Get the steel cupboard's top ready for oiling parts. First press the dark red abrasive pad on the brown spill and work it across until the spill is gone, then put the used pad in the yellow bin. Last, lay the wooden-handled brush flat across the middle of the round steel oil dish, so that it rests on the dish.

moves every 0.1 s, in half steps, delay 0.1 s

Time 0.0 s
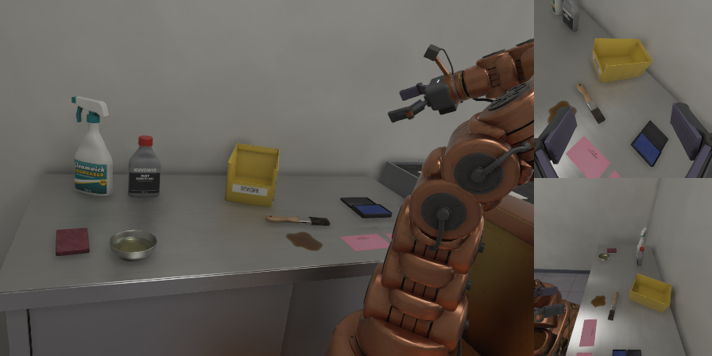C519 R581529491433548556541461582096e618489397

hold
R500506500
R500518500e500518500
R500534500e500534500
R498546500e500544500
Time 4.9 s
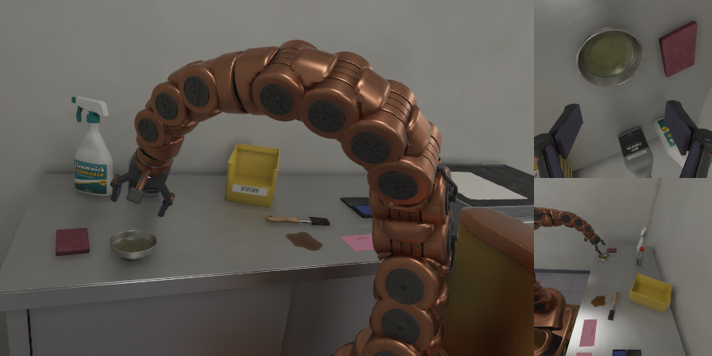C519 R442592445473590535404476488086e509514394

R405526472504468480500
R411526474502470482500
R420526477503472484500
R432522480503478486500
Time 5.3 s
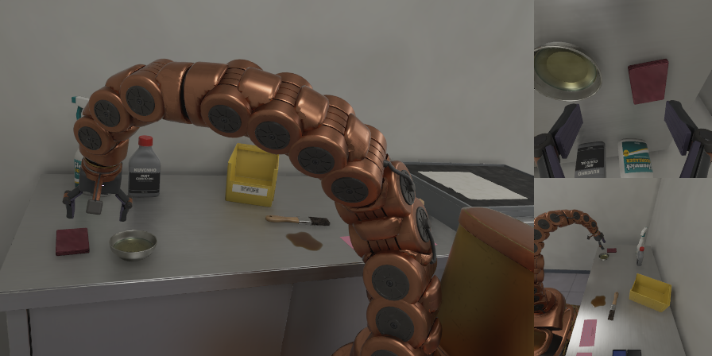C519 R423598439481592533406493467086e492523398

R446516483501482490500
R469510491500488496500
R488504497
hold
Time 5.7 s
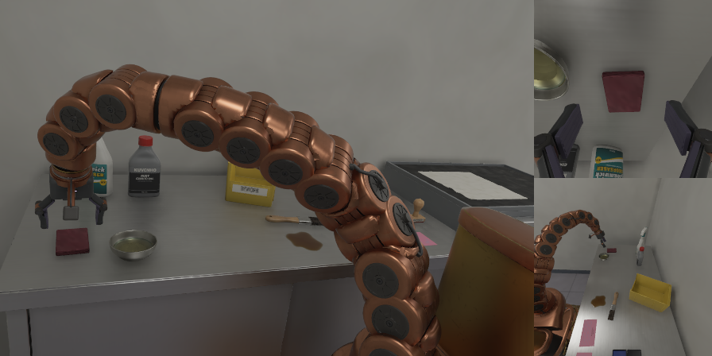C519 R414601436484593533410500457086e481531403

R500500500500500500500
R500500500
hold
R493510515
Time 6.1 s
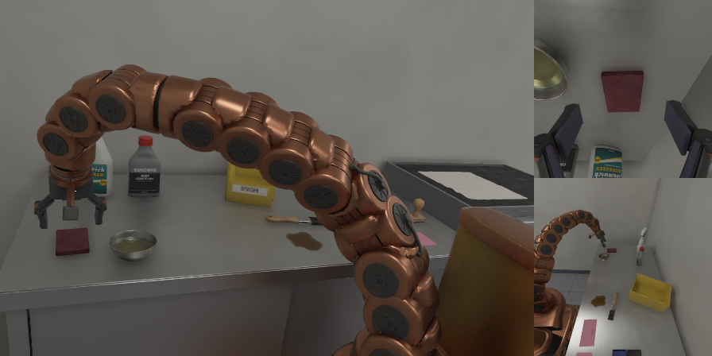C519 R414601436484593533410500457086e481531403

R485524535
R475540556
R470548571500502500500
R473554561
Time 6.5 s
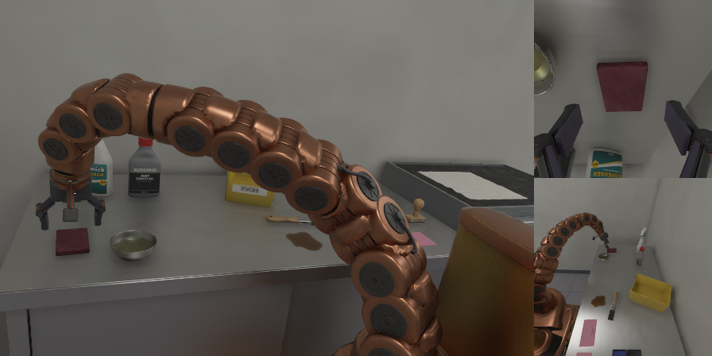C519 R410607444485593532410501457086e478536410

R483552540
R494544519
R499532508
R500518500
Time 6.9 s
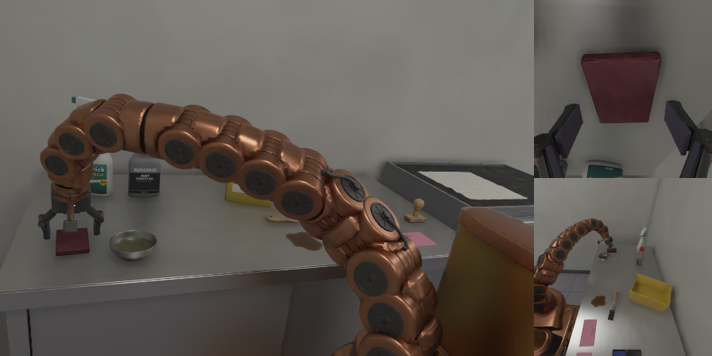C519 R407617452485593532409501458086e472545418

hold
hold
R500498500
hold
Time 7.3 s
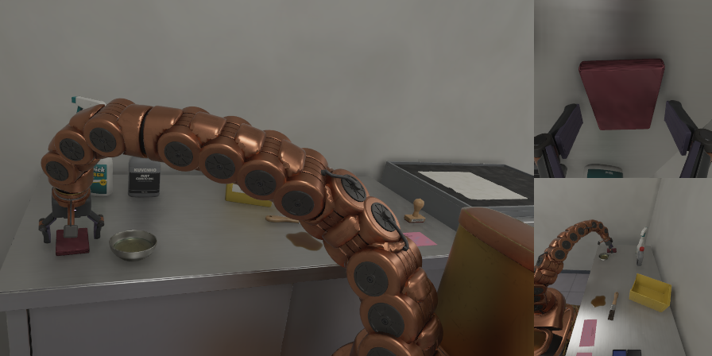C519 R407619452485593533409500458086e472545418

R500500500500500500460
R500500500500500500460
R500500500500500500460
hold
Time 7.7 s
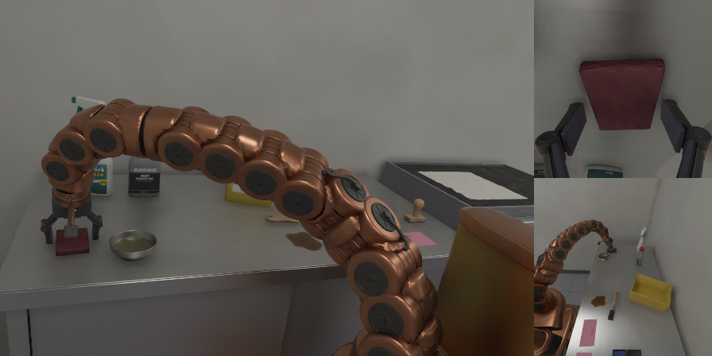C519 R407619452485593533409500457076e472545418

hold
hold
hold
R500502502
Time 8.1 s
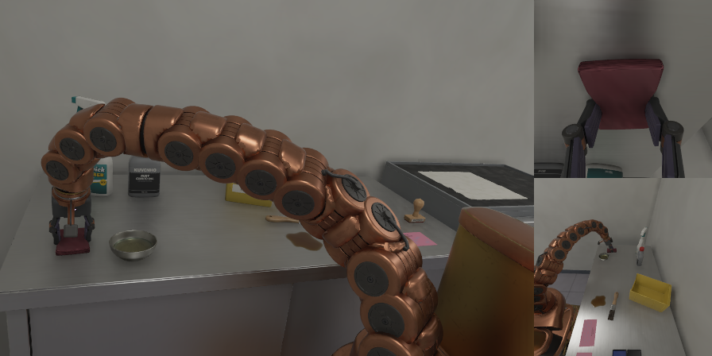C519 R407618452485593533410500457047e472545418

R500494502500500500500
R500472502500502500500
R508444503500504500500
R529424508498506500500
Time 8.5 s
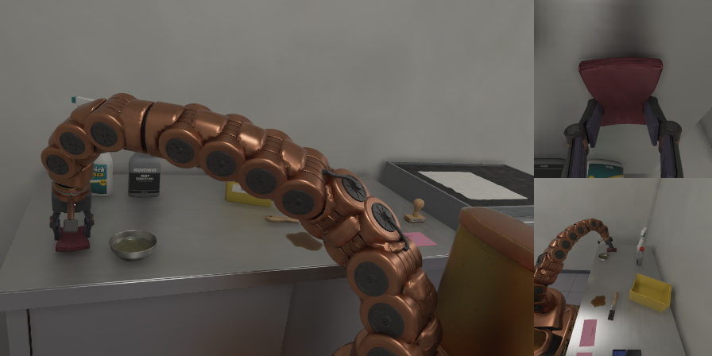C519 R407614452485593533409500458046e473544418

R553420513498506498500
R574436518498508498500
R586450521498508498500
R600470523498510496500
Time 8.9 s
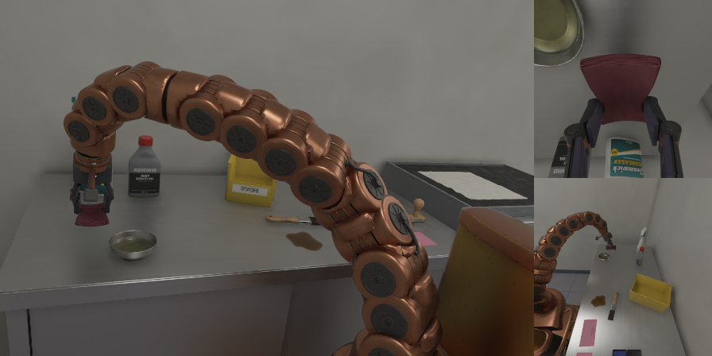C519 R419599456486594532407498463046e481531416

R605480525498512496500
R609488529498512496500
R611494528500510496500e563466486
R611498526500510496500e561472487
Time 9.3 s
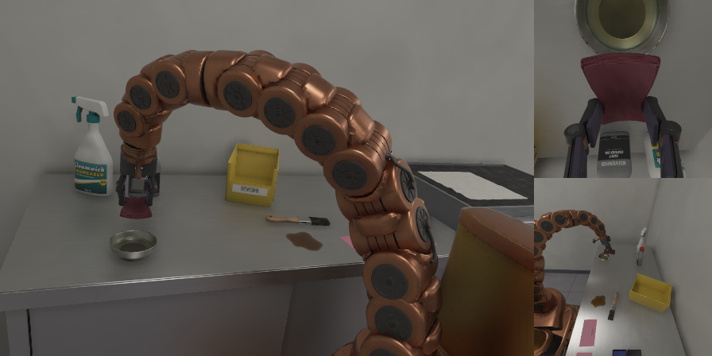C519 R441595462488594532405498469046e496519414

R611500528498510496500e562472495
R611502528498508496500
R611500528500508496500
R611500528500508496500
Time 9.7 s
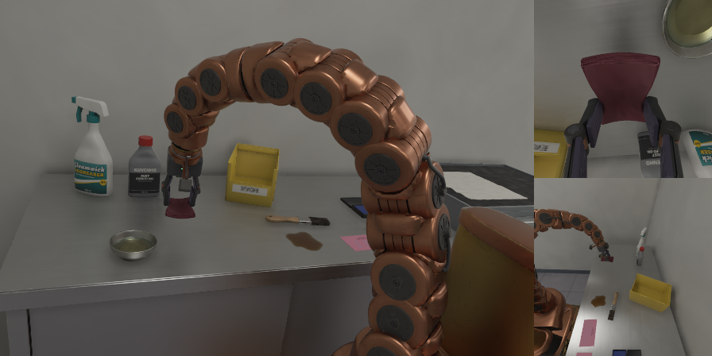C519 R465595468490594531403498475046e510512413

R611500528498510496500
R611504526498510496500
R611506528498510496500
R611508528498512498500
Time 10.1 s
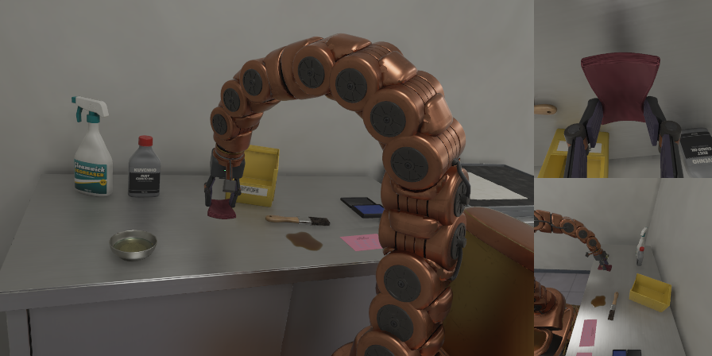C519 R488595474492595531402499481046e525507415

R611516528498514496500
R605524525500510496500
R592536524500506496500
R562544517500504498500
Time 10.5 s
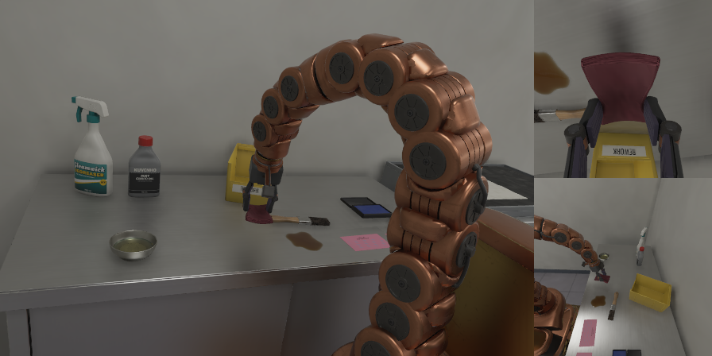C519 R510599481495595530401499488046e538506419

R531544505500504498500
R510528501
R504510500500502498500
hold
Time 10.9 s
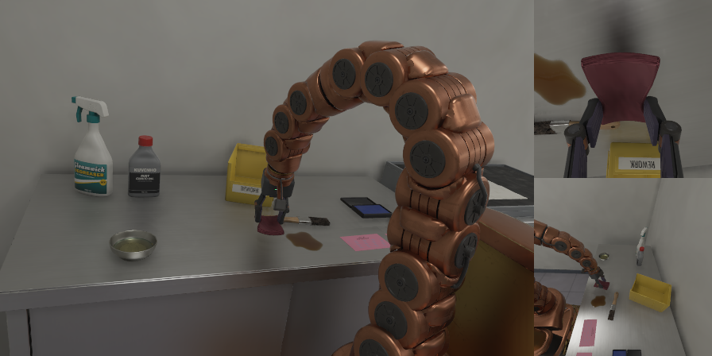C519 R516606482496595530401499490046e541508423

hold
R526508500
R550514502
R560520501
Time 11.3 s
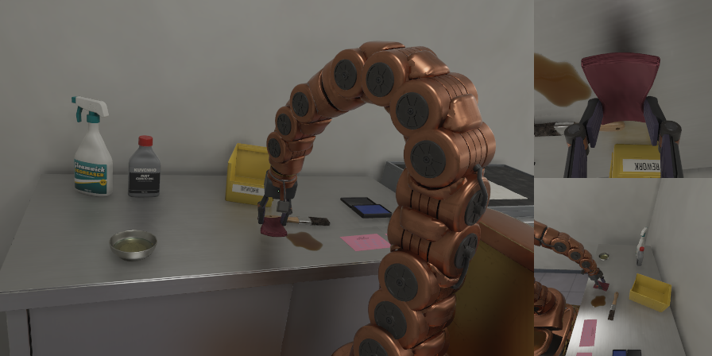C519 R520608482497595530400500490046e542508423

R554524499
R540528500
R522532500
R518532500
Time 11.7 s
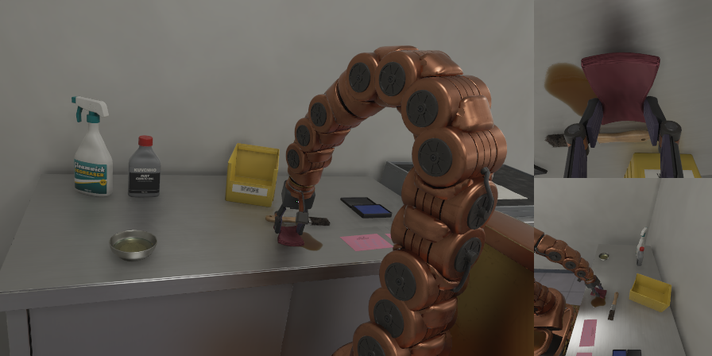C519 R530613483497595530400499490046e549510425

R526524500
R538512503
R549504506
R553500505
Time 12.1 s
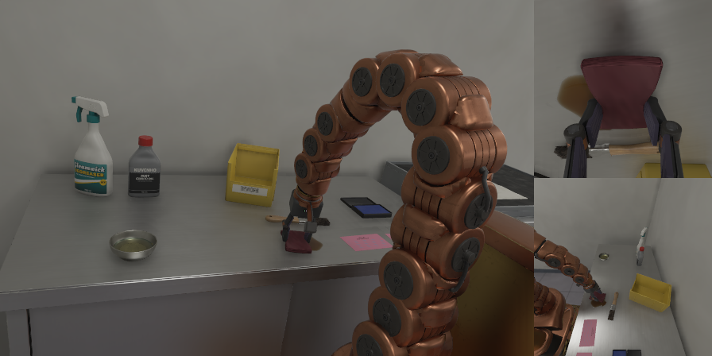C519 R536618483497595530400500490046e551512428

R554500503
R554502503
R553502507
R542502520
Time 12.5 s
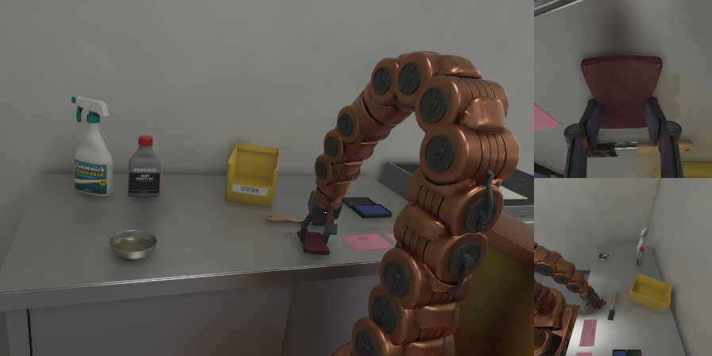C519 R548617484496595530400499490046e561511429

R527500534
R506502544
R488500547
R469498533
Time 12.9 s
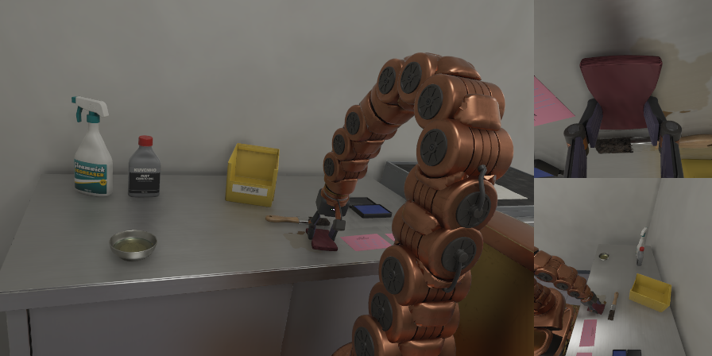C519 R552618492497596529400500490046e565512435

R453500510
R446502497
R445500495
R445500495
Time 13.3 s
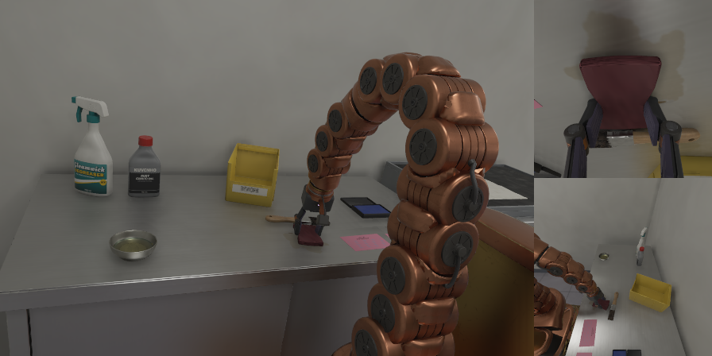C519 R542618494497595530400500490046e558513437

R445498495
R449492496
R457480496
R471464492
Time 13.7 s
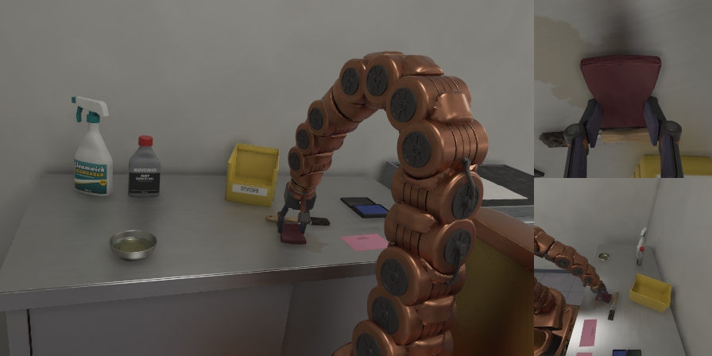C519 R531616493497595530400500490046e549513436

R483450489
R482456479
R477472472
R484488481
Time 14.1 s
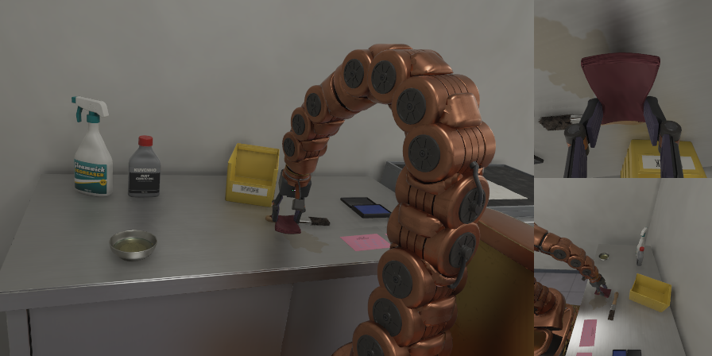C519 R526607489497595530400500490046e547509430

hold
hold
R500500500
hold
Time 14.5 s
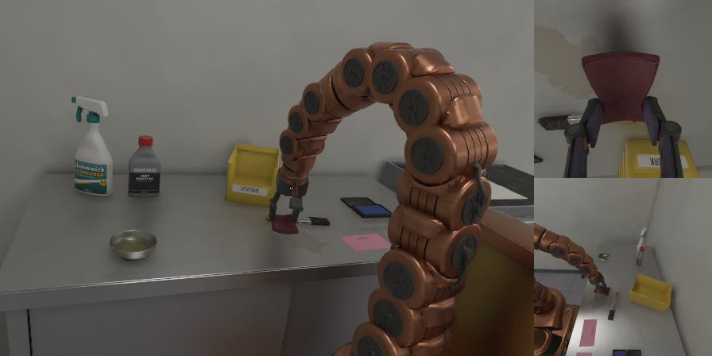C519 R525607488497595530400500490045e547508427

R498486504
R497462512
R494438527502502502500
R488422543504504504500
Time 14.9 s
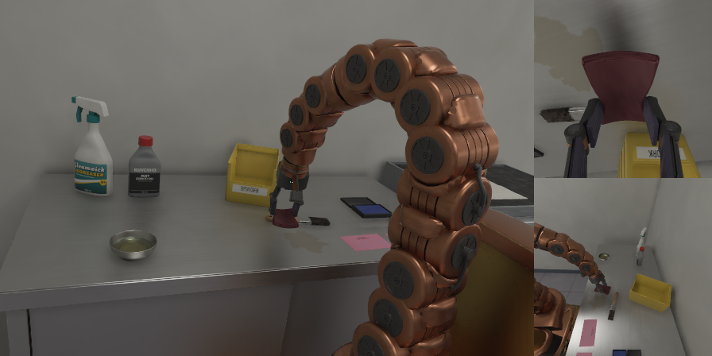C519 R525601490497595530400500490045e547507427

R483420560504504502500
R479428576506504501500
R476444588506504503500
R473456599507504505500
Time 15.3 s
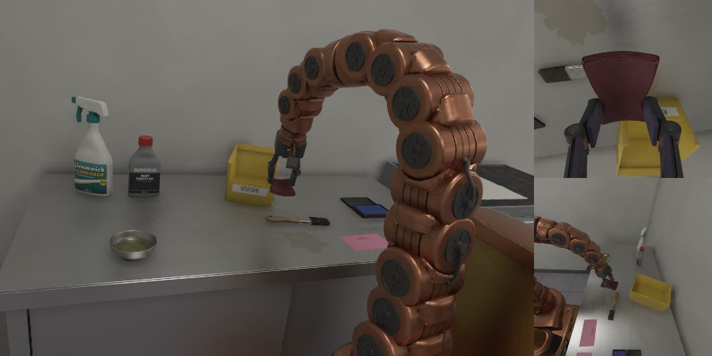C519 R521585503496594533400498493045e547502431

R471472605506504503500
R469480607508504503500
R471490607508504503500
R472494611510504505500
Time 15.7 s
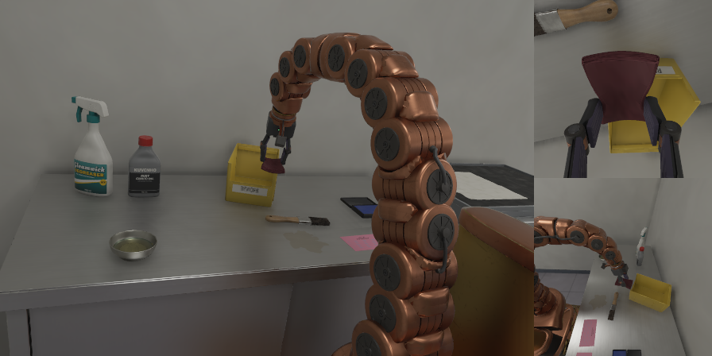C519 R514578525495593536400496496045e543505447

R469498609508504505500
R469500607508504503500
R471502603508502503500
R476502592508502503500
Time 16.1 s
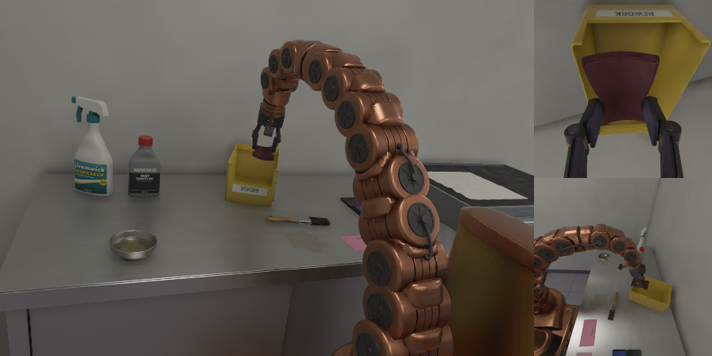C519 R508577548494592540400494499045e537513466

R479500582508502505500
R482502568506502503500
R485502554
R490502529504502502500
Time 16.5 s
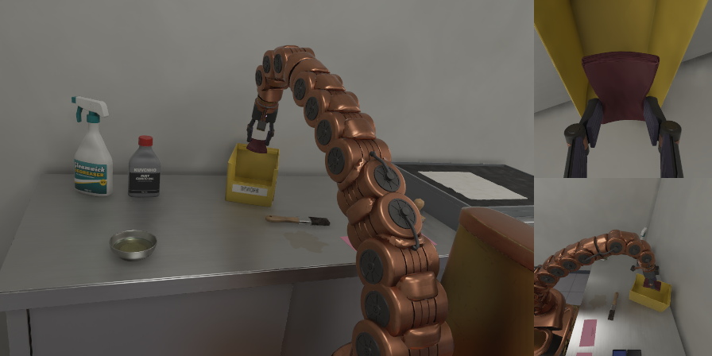C519 R503577564493590542400492500045e532525482

hold
hold
R498498500
hold
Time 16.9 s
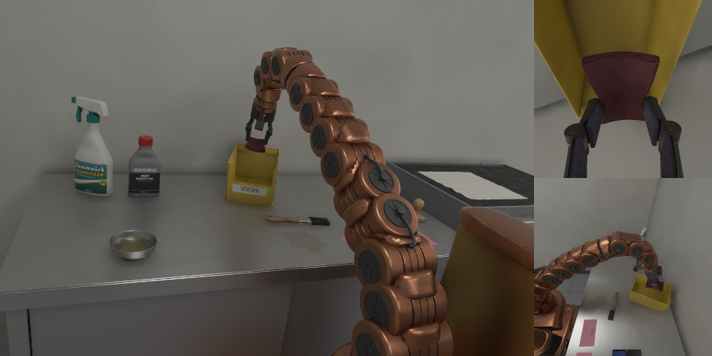C519 R502578566493590544400492501045e531529485

hold
R504526500496502498500
R506554499492502497500
R504582504488502495500
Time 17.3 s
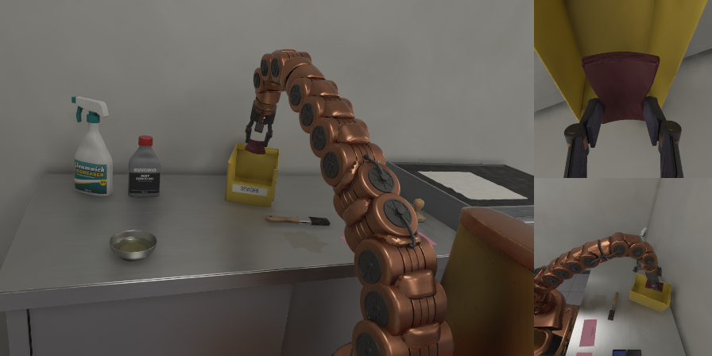C519 R503581566494590542400492502045e530529485

R503596508485502493500
R500602526
R502598540496500498500
R504578540
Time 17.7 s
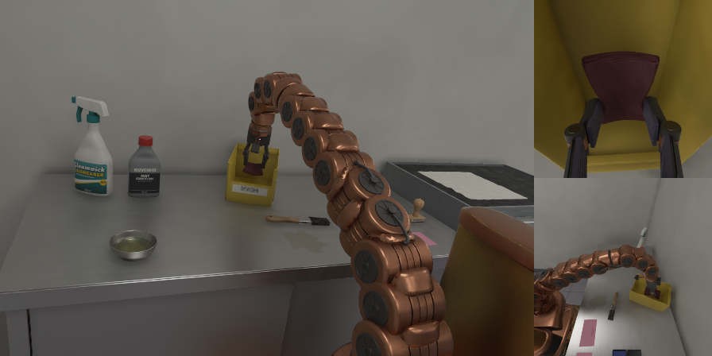C519 R503601570498594535400496503045e528541492

R503560532
R502538522e508532519
R501528514
R503514508
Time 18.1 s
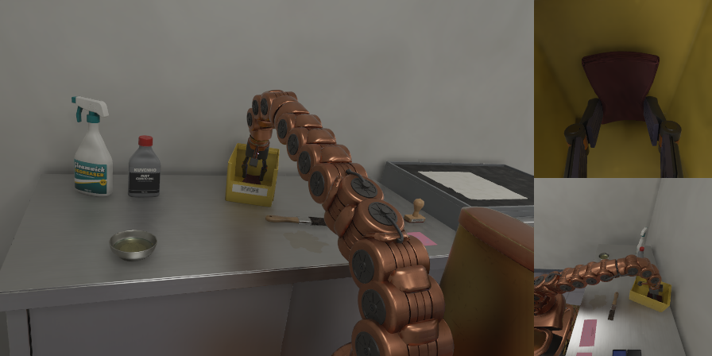C519 R504613576498594534400496503045e527553499

hold
R502498500
R500500500
R500500500500500500522
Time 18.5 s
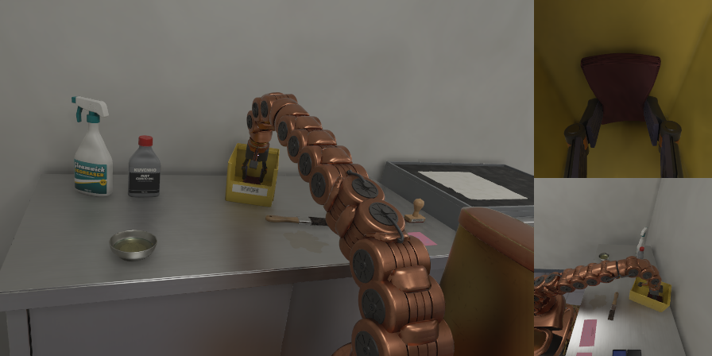C519 R503614577498594535400496503046e528554500

hold
hold
hold
hold
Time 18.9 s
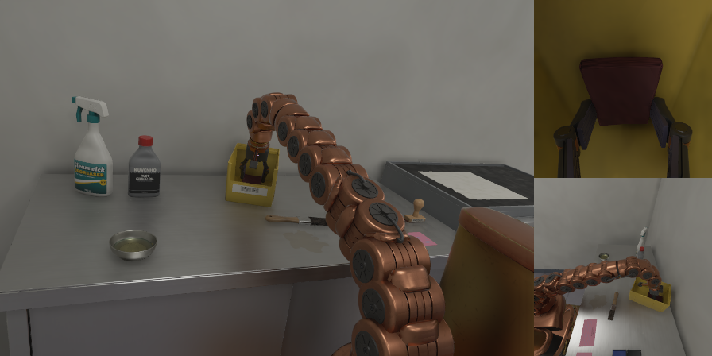C519 R503614577498594535400496503063e528554500

hold
hold
hold
R501478488
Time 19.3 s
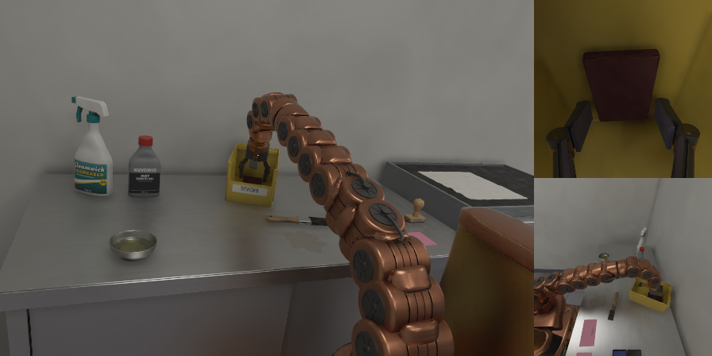C519 R503614577498594535400496503068e528554500

R500452474
R499422462
R498402460
R499386462506500503500
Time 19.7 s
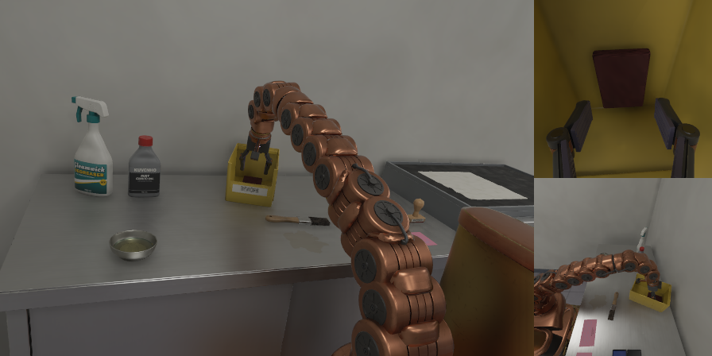C519 R503602571497594535400496503068e528545495

R501388468510502505500
R517408460509508507500
R530440453503514510500
R541462442493524517500
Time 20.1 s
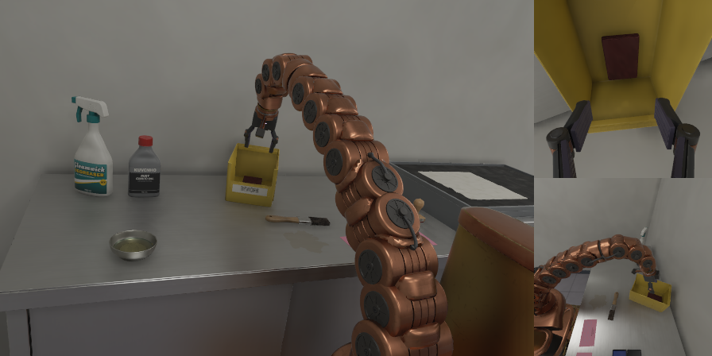C519 R506582563494591541401491507068e532528484

R545476438480538522500
R552490429472548527500
R557498421470550527500
R561504418470550527500
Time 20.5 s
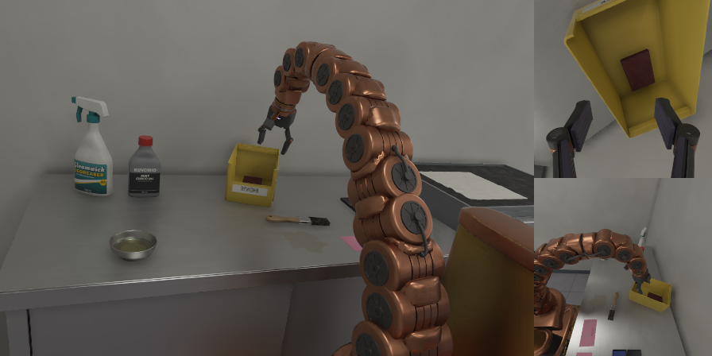C519 R516578549489594531410477536068e543517475

R558510425468550527500
R554524429468550525500
R552536429468550523500e563490480
R550548431466550519500
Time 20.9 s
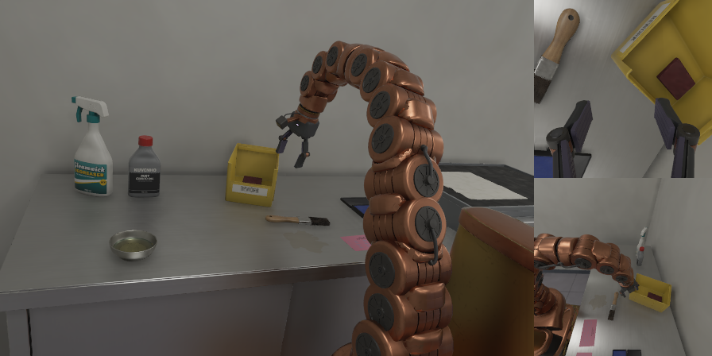C519 R529582533479596517434473570068e559511467

R552562433463552515500
R547572440463548513500
R540576450465544511500
R529566461471538511500
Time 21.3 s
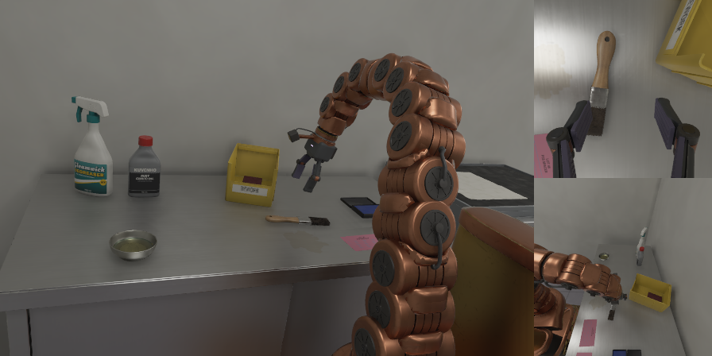C519 R539596519472596502467488593068e571512465

R520548474479528508500
R513528483486516503500
R503512494
hold
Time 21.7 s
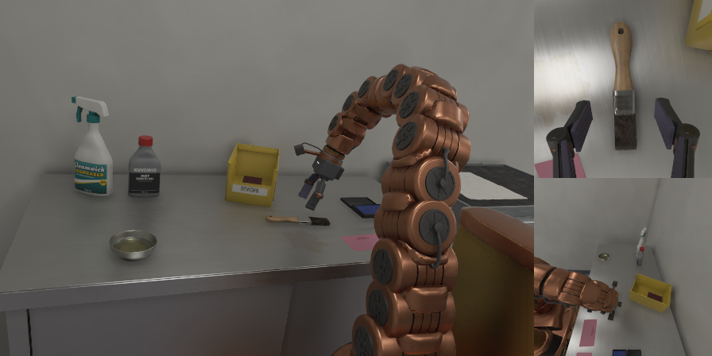C519 R543605514467594495484500599068e578517467

hold
R502504500
R502522502500498500500
R500540502
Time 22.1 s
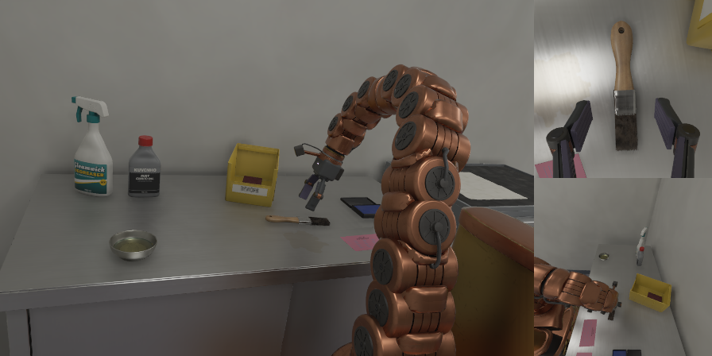C519 R543606514467594494484500599068e578517468

R500546502
R500542502
R500532500
R500524498
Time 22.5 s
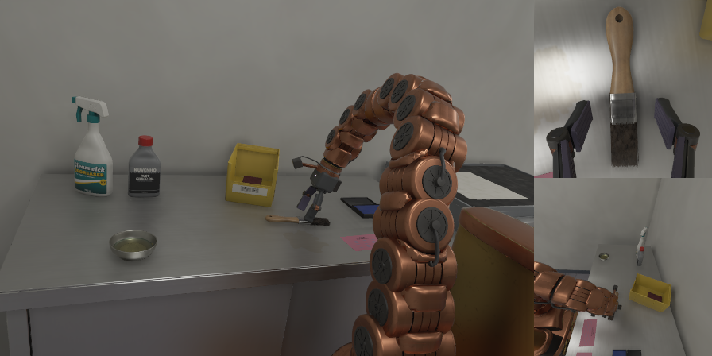C519 R543615515467594494483501599068e578522471

R500512498
R500504500
hold
hold
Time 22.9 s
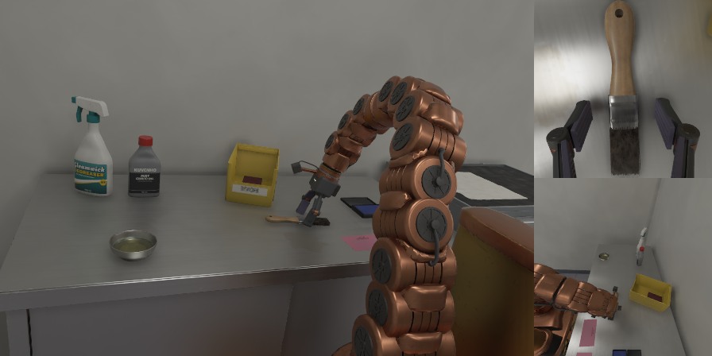C519 R543618515467594494483500599068e578523472

R500500500500498500460
R500500500500498500460
R500500500500500500460
R500500500500500500460
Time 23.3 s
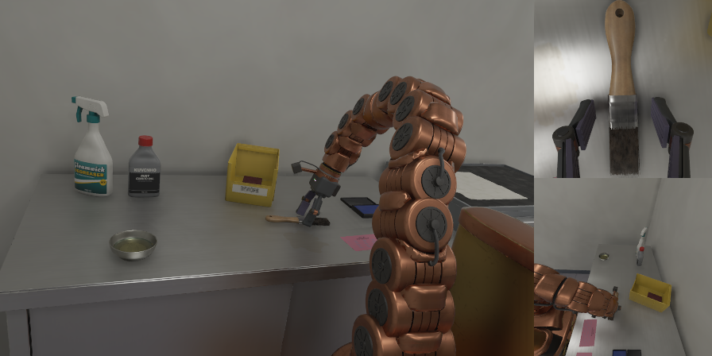C519 R543618515467594494482500598057e578523472

R500500500500500500460
R500500500500500500460
R500498498500500500465
hold
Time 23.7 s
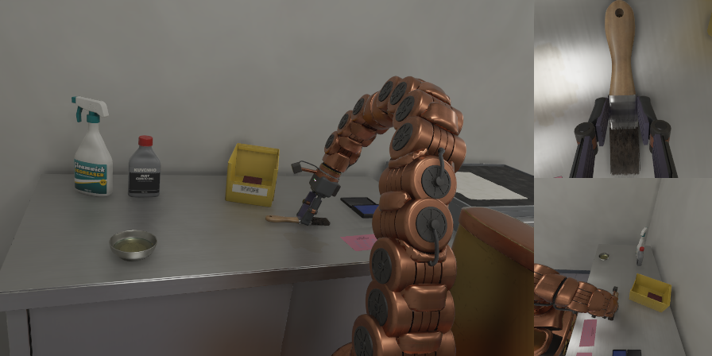C519 R543618515467594494483500598031e578523472

R500500500
hold
R494490497
R483470489
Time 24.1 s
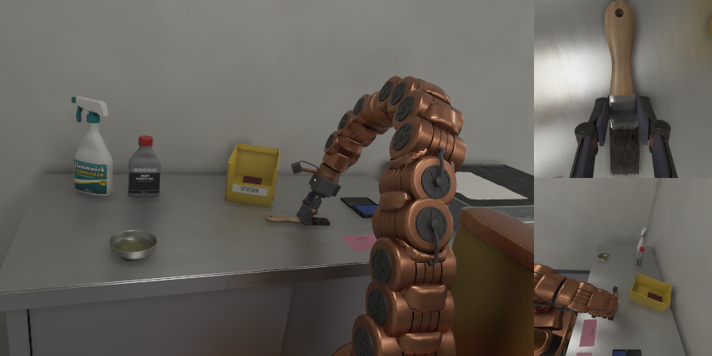C519 R543617515467594494483500598031e578523472

R466452477500502500500
R447444463500506500500
R432444452500508500500
R423446451500508500500
